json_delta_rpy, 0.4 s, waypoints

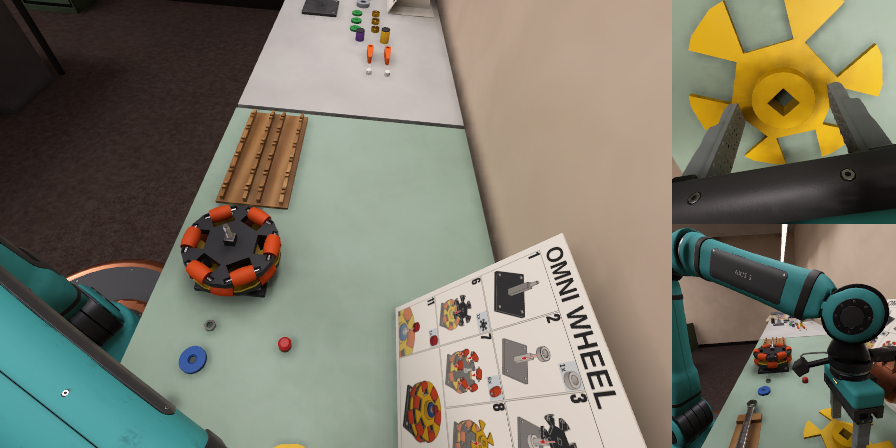R 555 -302 32, 0 0 -100, 0 100 0, 69. Camera 590 -260 581, 3 60 -80, 100 2 5

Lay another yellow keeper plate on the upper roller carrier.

{"arm": {"position": {"x": 0.3, "y": 0.0, "z": -12.2}, "rotation": {"roll": 0.2, "pitch": -0.2, "yaw": -0.4}}}
